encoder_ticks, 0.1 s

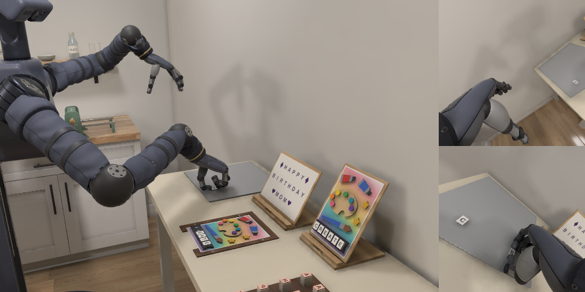R joints 47 43 -58 105 33 -73 51, 570 -185 3, 0 0 -100, 100 5 0, 6, tips 18 31 106, 18 60 108, 7 44 74, -10 40 66, -21 39 59. L joints 98 49 -71 120 72 -96 67, 498 168 280, 0 0 -100, -100 0 0, 96, tips 15 12 123, 21 -106 124, 4 -106 125, -13 -107 122, -28 -104 102. Torso joints 633. Camera 253 -1282 495, 28 91 -29, 95 -30 -4
2581,2534,1392,3247,2420,1213,2629,6,18,31,106,18,60,108,7,44,74,-10,40,66,-21,39,59,3160,2601,1240,3411,2864,955,2811,96,15,12,123,21,-106,124,4,-106,125,-13,-107,122,-28,-104,102,633

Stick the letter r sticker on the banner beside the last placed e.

2587,2539,1397,3257,2429,1201,2628,0,18,35,104,19,55,106,7,43,71,-10,40,63,-20,39,56,3160,2601,1240,3411,2864,954,2811,96,15,12,123,21,-106,124,4,-106,125,-13,-107,122,-28,-104,102,633
